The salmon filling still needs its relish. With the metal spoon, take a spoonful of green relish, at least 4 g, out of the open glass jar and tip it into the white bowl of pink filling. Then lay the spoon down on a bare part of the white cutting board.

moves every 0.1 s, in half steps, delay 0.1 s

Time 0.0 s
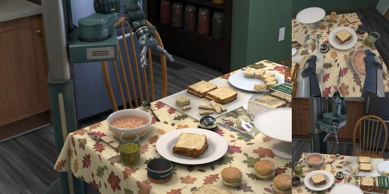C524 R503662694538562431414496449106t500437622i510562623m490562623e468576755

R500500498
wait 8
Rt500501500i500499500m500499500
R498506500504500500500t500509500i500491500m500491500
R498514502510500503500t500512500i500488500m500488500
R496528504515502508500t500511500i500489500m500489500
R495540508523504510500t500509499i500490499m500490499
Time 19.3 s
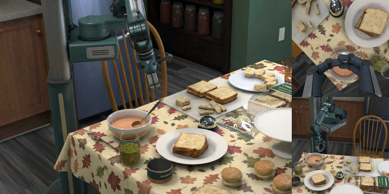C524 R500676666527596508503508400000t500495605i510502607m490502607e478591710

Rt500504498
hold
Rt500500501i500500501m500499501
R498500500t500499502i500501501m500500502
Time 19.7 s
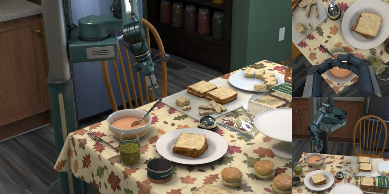C524 R499676664530595508504507400000t500496606i510501607m490501607e477592708

Rm500500501
hold
Rt500501499i500499499
hold
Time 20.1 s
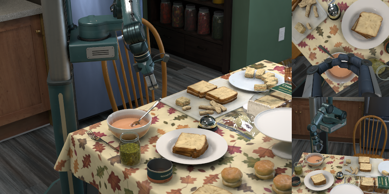C524 R499676664530595508504507400000t500494608i510502609m490502609e477592708

hold
Rt500501500i500499500
hold
hold
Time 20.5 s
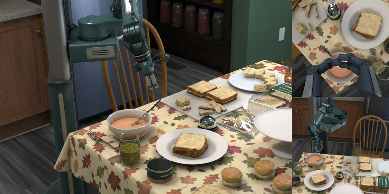C524 R499676664530595508504507400000t500495607i510502608m490502609e477592708

hold
hold
hold
hold
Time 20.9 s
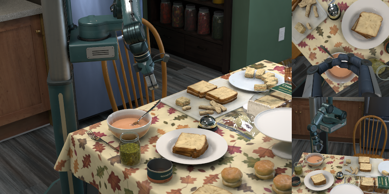C524 R499676664530595508504507400000t500495608i510502609m490502609e477592708

hold
R496504504500496498500
R493512509500490496500t500498500i500502500m500503500
R488522517499482494500t500492501i500509500m500510500
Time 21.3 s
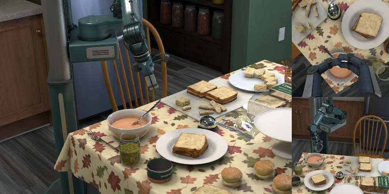C524 R499676664530595509505507400000t500495608i510502609m490502609e477592708

R483532524499474490500t500488501i500514500m500514500
R479540528499470488500t500488501i500513500m500513500
R477544532499466488500t500493500i500509500
R479546532497466488500
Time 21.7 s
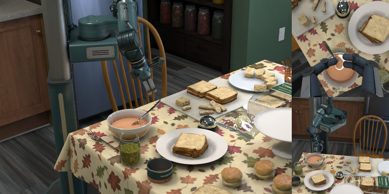C524 R496683669534593514523506403014t500485609i510513609m490513609e474595707

R482550534497466488500
R486554535499468490500
R493556531499472492500
R502546520501484494500
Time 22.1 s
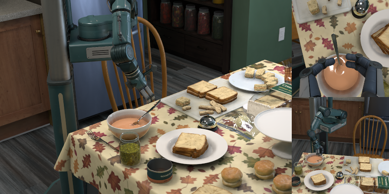C524 R492694676538590522547501412021t500482608i510517609m490517609e471602704

R507532511500494498500
R506516505
hold
hold
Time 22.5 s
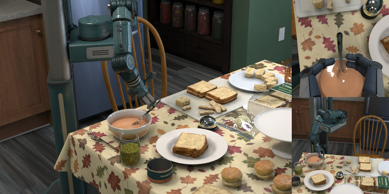C524 R493702680539589525554500416021t500482608i510517609m490517609e471607702

hold
hold
hold
R498498502
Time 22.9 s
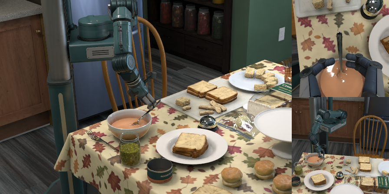C524 R493702680539589525554500416021t500482608i510517609m490517609e471607702

hold
hold
hold
R502506502
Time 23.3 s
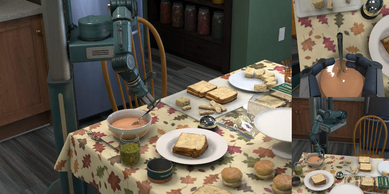C524 R493701680539589525554500416021t500482608i510517609m490517609e471607703

R506512505
R508518505502500500500
R509522507
R508520505
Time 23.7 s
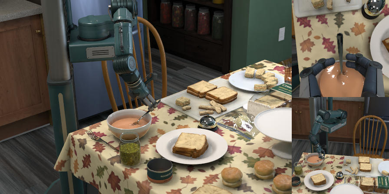C524 R494704681538589525554501416021t500482608i510517609m490517609e472609702

R506516505500502502500
hold
hold
hold
